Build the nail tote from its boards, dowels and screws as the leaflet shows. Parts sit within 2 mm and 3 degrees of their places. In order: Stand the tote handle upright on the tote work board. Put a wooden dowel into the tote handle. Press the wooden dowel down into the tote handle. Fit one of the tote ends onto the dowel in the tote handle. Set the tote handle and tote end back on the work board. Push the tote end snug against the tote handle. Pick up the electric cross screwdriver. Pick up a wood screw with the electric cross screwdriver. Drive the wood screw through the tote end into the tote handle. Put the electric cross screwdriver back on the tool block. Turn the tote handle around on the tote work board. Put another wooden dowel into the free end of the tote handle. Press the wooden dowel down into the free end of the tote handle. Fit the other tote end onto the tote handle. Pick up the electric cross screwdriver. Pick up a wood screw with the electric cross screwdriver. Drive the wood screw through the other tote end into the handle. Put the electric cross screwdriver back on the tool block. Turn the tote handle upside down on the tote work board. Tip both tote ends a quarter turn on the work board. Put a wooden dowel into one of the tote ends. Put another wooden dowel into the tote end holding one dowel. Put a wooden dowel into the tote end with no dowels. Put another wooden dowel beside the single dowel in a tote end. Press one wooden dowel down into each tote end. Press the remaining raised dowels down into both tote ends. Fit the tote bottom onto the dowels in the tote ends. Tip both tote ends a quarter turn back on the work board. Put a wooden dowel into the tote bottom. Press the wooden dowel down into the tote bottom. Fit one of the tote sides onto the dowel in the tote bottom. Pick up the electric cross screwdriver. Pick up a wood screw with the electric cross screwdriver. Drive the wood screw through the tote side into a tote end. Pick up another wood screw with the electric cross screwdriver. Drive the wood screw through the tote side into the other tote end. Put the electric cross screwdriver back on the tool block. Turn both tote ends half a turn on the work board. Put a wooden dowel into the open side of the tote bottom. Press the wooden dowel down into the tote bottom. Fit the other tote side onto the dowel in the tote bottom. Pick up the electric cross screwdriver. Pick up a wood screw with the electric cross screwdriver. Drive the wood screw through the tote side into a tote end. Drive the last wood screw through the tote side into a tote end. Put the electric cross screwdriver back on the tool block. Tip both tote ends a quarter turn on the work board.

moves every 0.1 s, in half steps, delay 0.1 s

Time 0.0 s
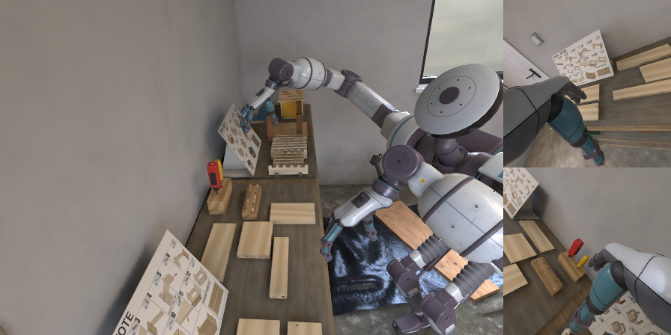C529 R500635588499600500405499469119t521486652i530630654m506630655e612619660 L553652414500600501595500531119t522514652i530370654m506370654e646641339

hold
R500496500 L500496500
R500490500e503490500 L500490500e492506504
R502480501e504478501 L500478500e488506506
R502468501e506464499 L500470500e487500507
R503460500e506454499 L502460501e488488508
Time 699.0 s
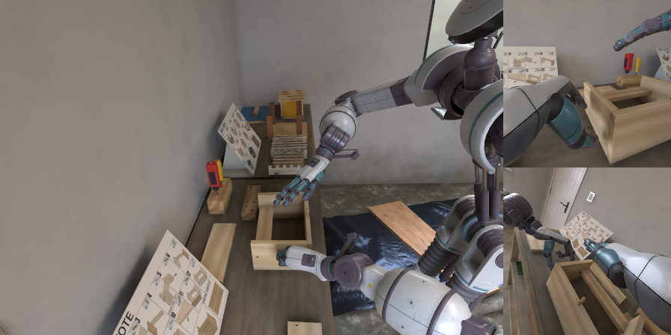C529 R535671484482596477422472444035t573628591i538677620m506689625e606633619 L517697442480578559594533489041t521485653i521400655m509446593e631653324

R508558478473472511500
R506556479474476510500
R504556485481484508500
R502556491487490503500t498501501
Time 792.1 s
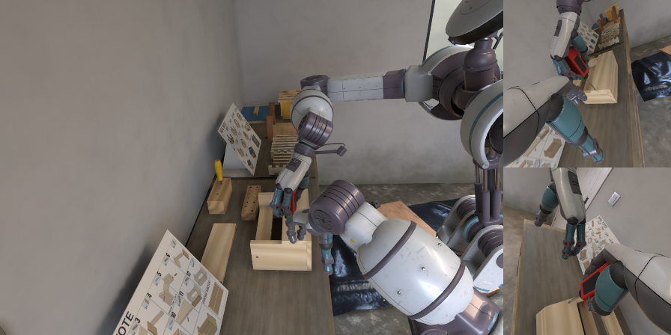C529 R518649451491600501428494431034t503529650i530577653m507588655e559601584 L527652409500600500544500410114t521510653i530375655m506374655e616643321

hold
hold
hold
hold
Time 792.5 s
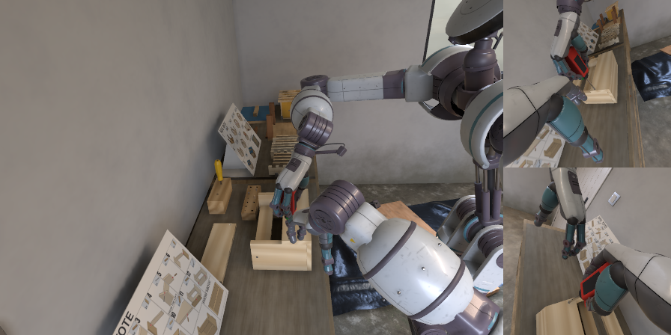C529 R518649451491600501428494431034t503529650i530577653m507588655e559601584 L527652409500600500544500410114t521510653i530375655m506374655e616643321

hold
hold
R496530505
hold
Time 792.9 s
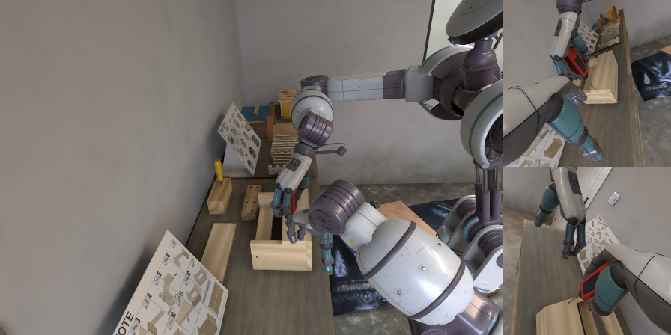C529 R518649451491600501428494431034t503529650i530577653m508588655e559601584 L527652409500600500544500410114t521510653i530375655m506374655e616643321

hold
R497528503
hold
hold
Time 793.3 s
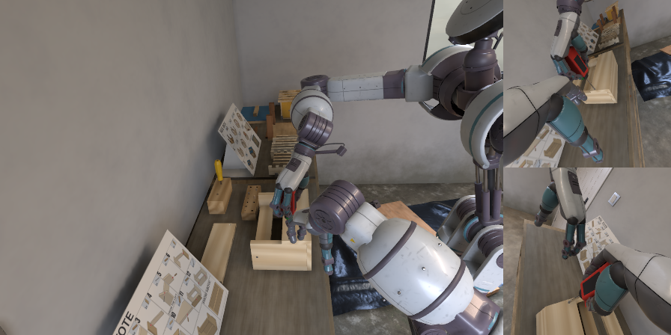C529 R518649451491600500428494431033t502529650i530577653m508588655e559601584 L527652409500600500544500410114t521510653i530375655m506374655e616643321

hold
R497530503
hold
hold
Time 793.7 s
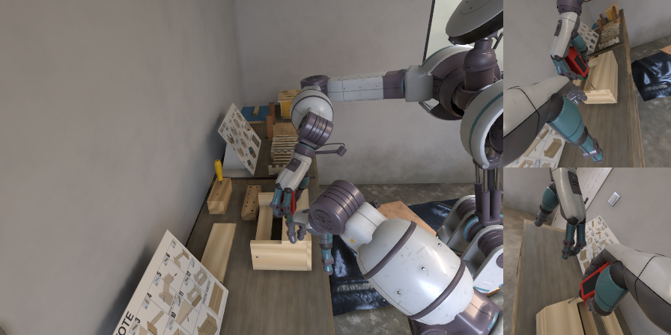C529 R518649451491600501428494431033t502529650i530577653m508588655e559601584 L527652409500600500544500410114t521510653i530375655m506374655e616644321

hold
hold
R496524505
R496518505
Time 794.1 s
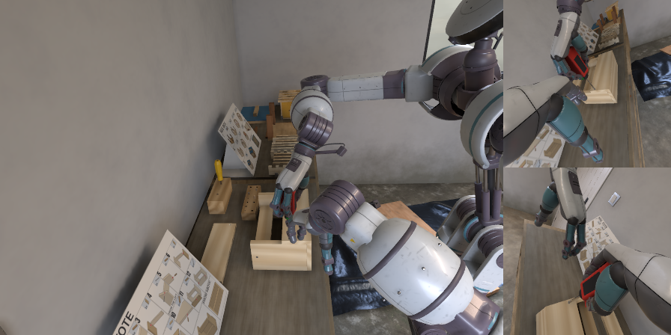C529 R518649451491600501428494431033t502529650i530577653m508589655e559601584 L527652409500600500544500410114t521510653i530375655m506374655e616643321

R496510505
R497498503
R499480502
R500462500t516541487
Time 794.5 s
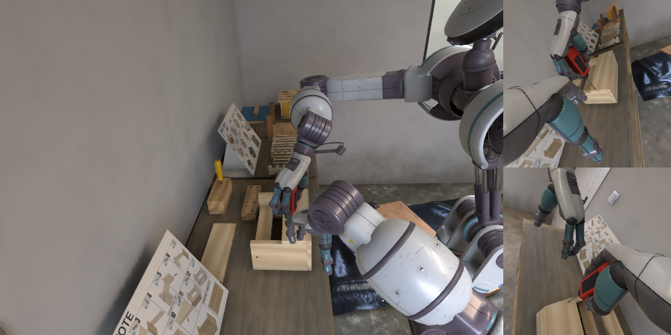C529 R517648452492600501427495432035t509528652i530579654m507587655e559601584 L526653409500600500544500410114t521510653i530375655m506374655e616644321

R501454498t511542487i499476491m500484494
R500460500e499472502
R500476500t508541486e500480500
Re500490500
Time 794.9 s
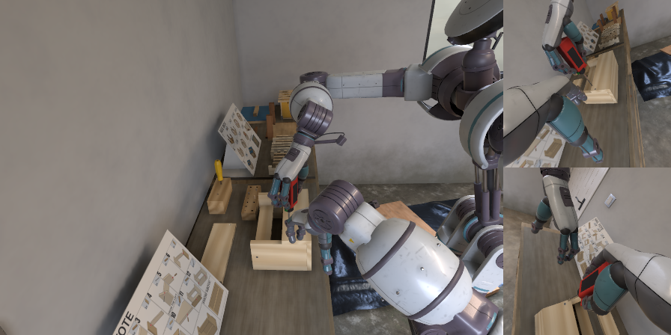C529 R517640452492600501426495433035t511528652i529580654m506586655e558597584 L526652409500600500544500410114t521510653i530375655m506374655e616643321

Rt507541487
hold
hold
Rt507541487
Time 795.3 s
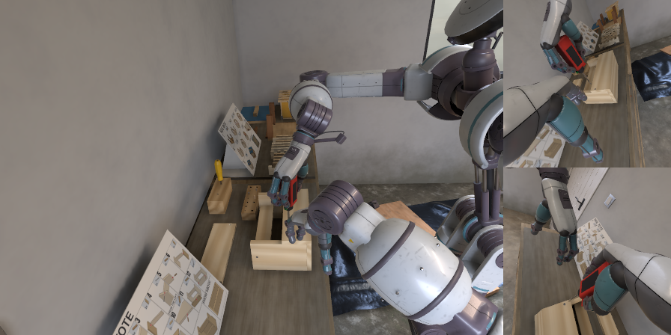C529 R517639452492600501426495433035t509528652i529580654m506587655e558595584 L526652409500600500544500410114t521510653i530375655m506374655e616643321

hold
R502504501
Rt508540487
hold
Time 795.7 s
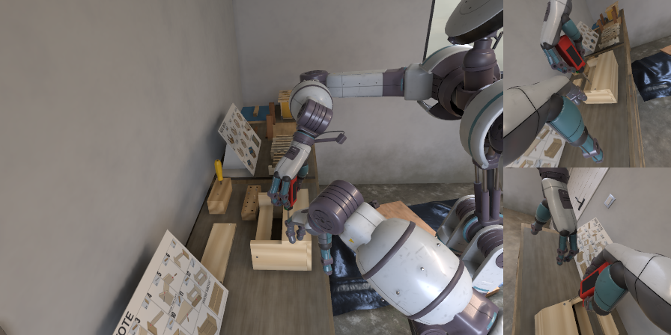C529 R517640452492600501426495433035t507528651i529579654m506587655e558595584 L526652409500600500544500410114t521510653i530375655m506374655e616643321

hold
R496496505500502500500t508540488m501483494
R489494514500504500500
R474494536500512500500
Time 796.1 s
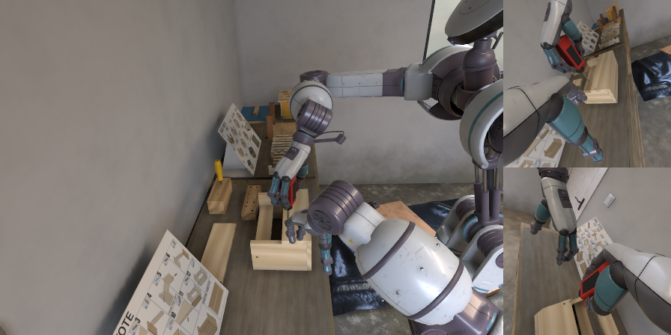C529 R517639452492600501426495433034t505528651i529579654m507588655e558595584 L526653409500600500544500410114t521510653i530375655m506374655e616643321

R461498555500518500500
R445506574500526500500
R438512584500530500500e526500541
R433516590501532498500e527500540
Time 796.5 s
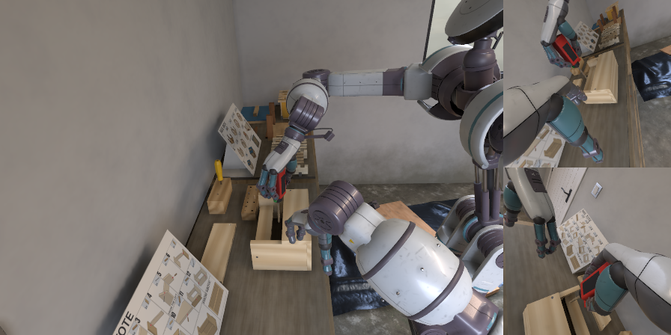C529 R508639464492600501417495444034t503528650i529578654m507588655e562596589 L526653409500600500544500410114t521510653i530375655m506374655e616643321

R433514590500530500500e525502536
R433514587502530501500e523504532
R434518588502530501500e521506528
R433514587502532501500e518504522
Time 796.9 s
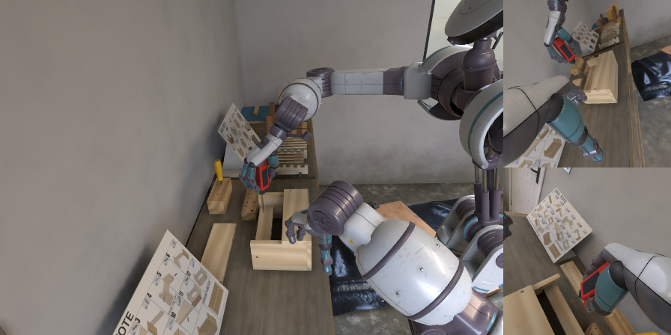C529 R495643482493600503407495463034t503528650i529578654m507588655e567596597 L526653409500600500544500410114t521510653i530375655m506374655e616644321

R434514588502532501500e517504521
R434516588502532501500e513504516
R431514589502530501500e512502514
R433514587502530501500e510502510
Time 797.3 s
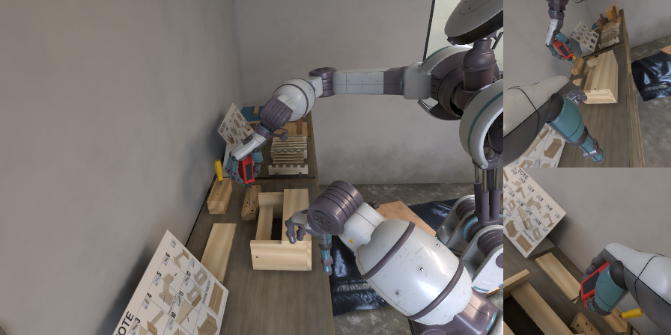C529 R482646500494600504401495484034t503528650i529578654m507588655e571597601 L526653409500600500544500410114t521510653i530375655m506374655e616644321

R433516587502530501500t510539488i501479491e505504507
R434514588502532501500e503504503
R434516588502532501500e500504500
R434514588502532501500i499481492e498504496
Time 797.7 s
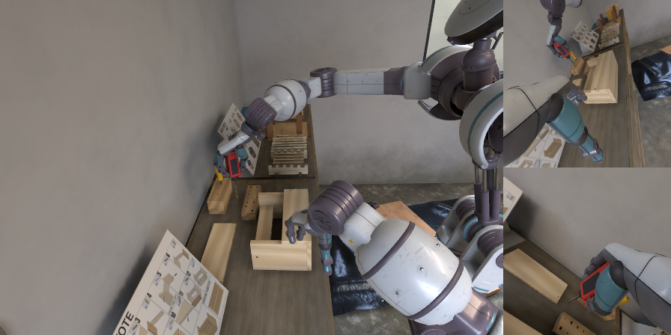C529 R468649518496600506400495506033t502528650i531576653m508588655e572598603 L526653409500600500544500410114t521510653i530375655m506374655e616643321

R433516587502530501500e493504492
R433514587502530501500e492504488
R434516585502530501500e487504484
R439518579502528501500e487504482
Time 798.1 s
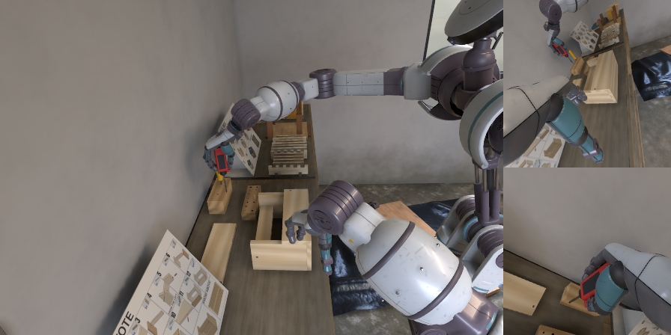C529 R455653536497600506404495527033t502529650i531576653m508588655e571599601 L526653409500600500544500410114t521510653i530375655m506374655e616643321

R446522570502526501500e485506480
R461528548502518501500e488512483
R477534528502510501500e492514488
R490532510502504501500
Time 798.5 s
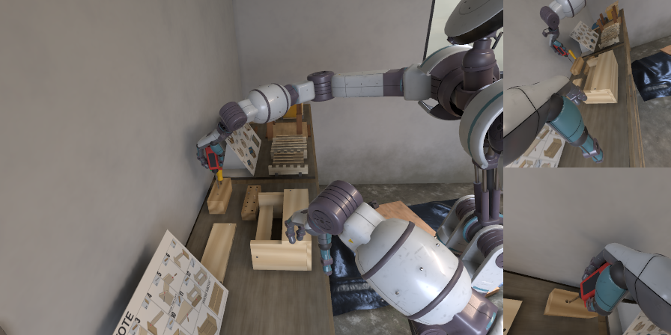C529 R445658549499600507409496541033t502529650i531576653m508588656e569600598 L526653409500600500544500410114t521510653i530375655m506374655e616643321

R497520503t512539489
R501510498
R503504500502500501500
hold
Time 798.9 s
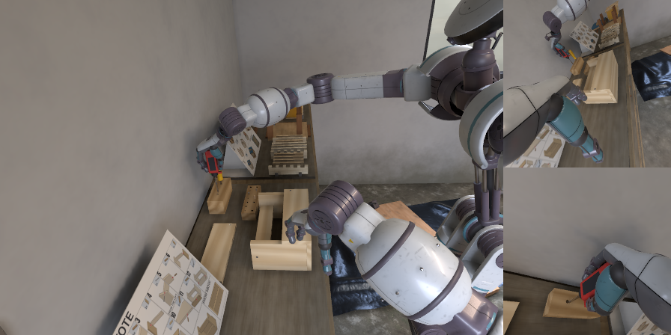C529 R445662550498600507410495542033t503528650i531577653m508588655e568603597 L526653409500600500544500410114t521510653i530375655m506374655e616643321

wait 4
R500496500
R500494500
hold
hold
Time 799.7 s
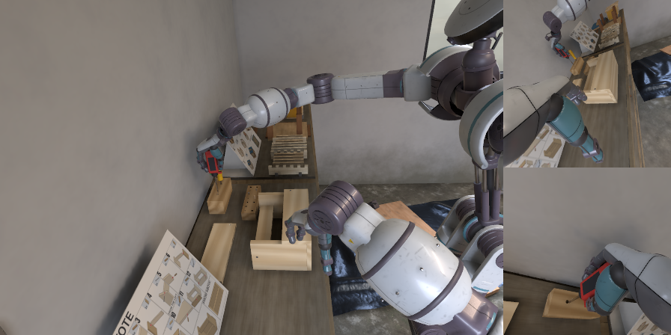C529 R444662550498600508410495542033t503528650i531577653m508588656e568603597 L526653409500600500544500410114t521510653i530375655m506374655e616644321

hold
R497500500
R494502501
R494504501
R496506499
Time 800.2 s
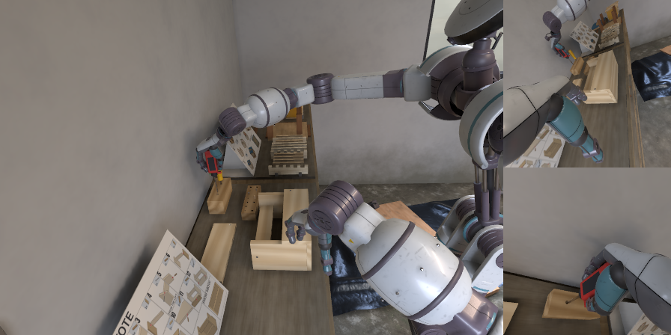C529 R444662550498600508410495542033t503528650i531577653m508588655e568603597 L526653409500600500544500410114t521510653i530375655m506374655e616644321

R497506500
R498504499t513540489
hold
R501498498
